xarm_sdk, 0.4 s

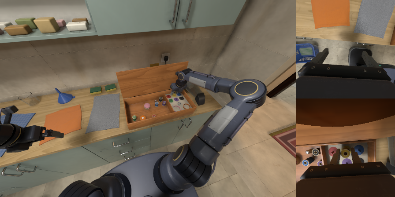R 537 -393 76, 26 1 -97, -1 -100 -1, 33. L 315 361 221, 25 0 -97, 0 -100 0, 110. Base. Head -16 49. Camera 47 -23 657, 63 -19 -75, -28 -96 0
right.set_servo_cartesian([536.9, -393.1, 75.7, -179.3, -15.0, -0.5])
right.set_gripper_position(257)
left.set_servo_cartesian([314.7, 361.3, 221.1, 179.8, -14.8, 0.2])
left.set_gripper_position(850)
base.move(0.0, 0.0, 0.0)
head.move(-16.4, 48.6)

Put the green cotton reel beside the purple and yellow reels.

right.set_servo_cartesian([536.2, -392.7, 81.8, -179.3, -15.0, -0.5])
right.set_gripper_position(287)
left.set_servo_cartesian([314.7, 361.4, 221.1, 179.8, -14.8, 0.2])
